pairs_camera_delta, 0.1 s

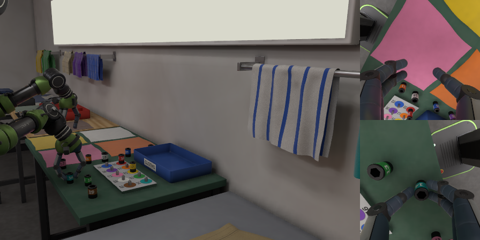R -400 200 1221, -1 98 21, -95 6 -30, 21, tips 0 -18 146, 12 19 146, -12 20 146. L -498 31 1514, 0 98 21, 43 -19 88, 45, tips 0 32 145, 12 -30 147, -12 -30 147. Base. Camera 487, 0 -98 -21

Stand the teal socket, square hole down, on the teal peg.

R: grip=-8 thumb thumb_x=+0 thumb_y=+5 thumb_z=+0 index index_x=+0 index_y=-4 index_z=+0 middle middle_x=+0 middle_y=-4 middle_z=+0 | L: position x=+0 y=+0 z=+0 grip=+1 thumb thumb_x=+0 thumb_y=+0 thumb_z=+0 index index_x=+0 index_y=+0 index_z=+0 middle middle_x=+0 middle_y=+0 middle_z=+0 | base forward=+0 left=+0 turn_left=+0.0
